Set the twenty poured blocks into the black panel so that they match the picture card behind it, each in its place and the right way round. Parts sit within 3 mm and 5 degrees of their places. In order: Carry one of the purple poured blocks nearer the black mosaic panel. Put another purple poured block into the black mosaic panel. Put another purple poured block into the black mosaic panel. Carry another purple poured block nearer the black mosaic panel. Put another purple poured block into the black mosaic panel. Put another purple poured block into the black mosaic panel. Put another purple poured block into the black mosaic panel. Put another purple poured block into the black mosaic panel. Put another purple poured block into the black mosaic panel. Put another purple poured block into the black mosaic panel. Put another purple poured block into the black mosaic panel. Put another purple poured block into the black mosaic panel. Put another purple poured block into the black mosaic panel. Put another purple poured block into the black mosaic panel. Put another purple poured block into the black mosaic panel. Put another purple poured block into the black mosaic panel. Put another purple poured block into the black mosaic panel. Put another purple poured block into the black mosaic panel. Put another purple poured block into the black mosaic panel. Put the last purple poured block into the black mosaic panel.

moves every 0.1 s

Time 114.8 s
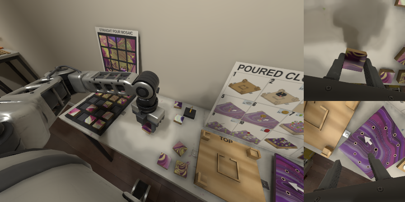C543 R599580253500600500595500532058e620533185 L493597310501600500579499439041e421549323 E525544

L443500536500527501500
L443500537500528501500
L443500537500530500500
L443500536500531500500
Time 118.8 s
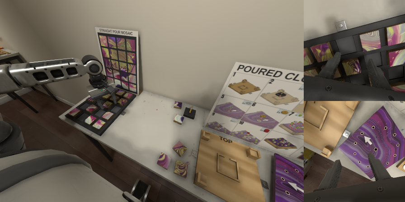C543 R599580253500600500595500532058e620533185 L446599341499600500416500445058e387536298 E525544

L559500465500533499500
L558500465500534499500
L559499464499534500500
L559499464499534500500
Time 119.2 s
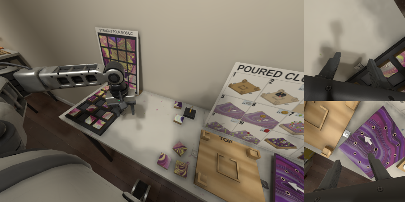C543 R599580253500600500595500532058e620533185 L468598328500600500401500487058e398542310 E525544

L559500465500534500500e548514536
L558500465500533500500e556512534
L558499465500532500500e561511530
L558499464499530499500
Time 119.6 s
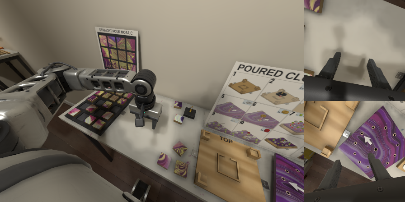C543 R599580253500600500595500532058e620532185 L496597310500600500409499542058e423547324 E525544

L559500465499529499500
L558500465500526499500
L556499466500523500500
L547500471500518500500
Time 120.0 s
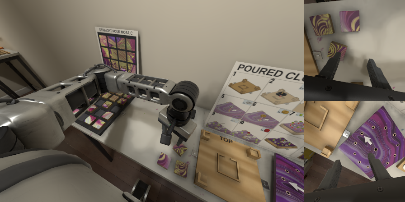C543 R599580253500600500595500532058e620533185 L521597295499600500431499572058e454550328 E525544

L533503480500512499500
L519503489500506499500
hold
hold
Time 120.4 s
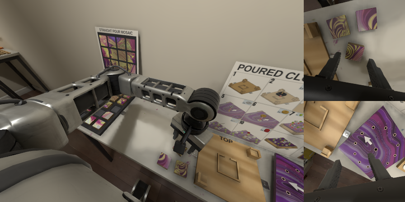C543 R599580253500600500595500532058e620532185 L528598291500600500437499577058e466551326 E525544

hold
L500500500
L500502500
L500513499
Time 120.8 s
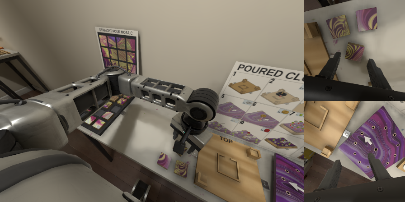C543 R599580253500600500595500532058e620532185 L528598291500600500437500577058e465551327 E525544

L499523499500501500500
L499523500
L500518500
L500510500
